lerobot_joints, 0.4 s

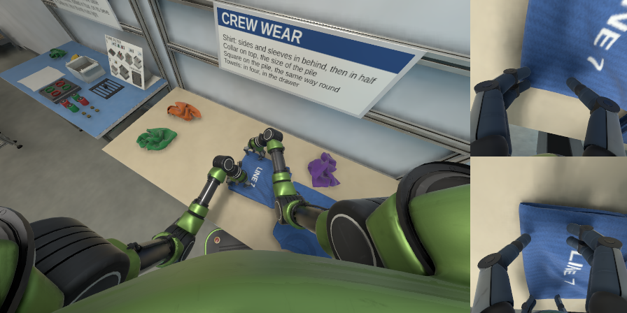R joints 2 12 83 37 -79 111, 569 -170 856, 0 0 -100, -42 -91 0, 56, tips 0 -37 146, 12 36 147, -12 36 146. L joints -32 2 96 39 -87 105, 393 -54 855, 0 0 -100, -32 -95 0, 56, tips 0 37 145, 12 -36 146, -12 -36 146. Torso joints 705. Base. Head -6 60. Camera 99 -7 1693, 49 -5 -87, -10 -100 0
{"right_j1.pos": 1.7, "right_j2.pos": 11.6, "right_j3.pos": 83.5, "right_j4.pos": 37.1, "right_j5.pos": -79.2, "right_j6.pos": 111.2, "right_grip.pos": 45, "right_thumb_x.pos": 0.0, "right_thumb_y.pos": -37.3, "right_thumb_z.pos": 145.5, "right_index_x.pos": 11.5, "right_index_y.pos": 36.1, "right_index_z.pos": 146.6, "right_middle_x.pos": -11.5, "right_middle_y.pos": 36.0, "right_middle_z.pos": 146.3, "left_j1.pos": -31.9, "left_j2.pos": 1.7, "left_j3.pos": 95.7, "left_j4.pos": 38.7, "left_j5.pos": -87.3, "left_j6.pos": 105.0, "left_grip.pos": 45, "left_thumb_x.pos": 0.0, "left_thumb_y.pos": 37.4, "left_thumb_z.pos": 145.2, "left_index_x.pos": 11.5, "left_index_y.pos": -36.2, "left_index_z.pos": 146.3, "left_middle_x.pos": -11.5, "left_middle_y.pos": -36.2, "left_middle_z.pos": 146.3, "t1.pos": 704.8, "forward.pos": 0.0, "left.pos": 0.0, "turn_left.pos": 0.0, "pan.pos": -5.7, "tilt.pos": 60.3}

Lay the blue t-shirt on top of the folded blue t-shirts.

{"right_j1.pos": 1.7, "right_j2.pos": 12.1, "right_j3.pos": 78.6, "right_j4.pos": 37.4, "right_j5.pos": -75.7, "right_j6.pos": 108.6, "right_grip.pos": 45, "right_thumb_x.pos": 0.0, "right_thumb_y.pos": -37.5, "right_thumb_z.pos": 145.5, "right_index_x.pos": 11.5, "right_index_y.pos": 36.4, "right_index_z.pos": 146.7, "right_middle_x.pos": -11.5, "right_middle_y.pos": 36.4, "right_middle_z.pos": 146.3, "left_j1.pos": -32.0, "left_j2.pos": 1.9, "left_j3.pos": 91.2, "left_j4.pos": 38.9, "left_j5.pos": -83.9, "left_j6.pos": 102.2, "left_grip.pos": 45, "left_thumb_x.pos": 0.0, "left_thumb_y.pos": 37.7, "left_thumb_z.pos": 145.3, "left_index_x.pos": 11.5, "left_index_y.pos": -36.6, "left_index_z.pos": 146.3, "left_middle_x.pos": -11.5, "left_middle_y.pos": -36.5, "left_middle_z.pos": 146.3, "t1.pos": 704.9, "forward.pos": -0.1, "left.pos": -0.1, "turn_left.pos": 0.0, "pan.pos": -5.8, "tilt.pos": 60.3}
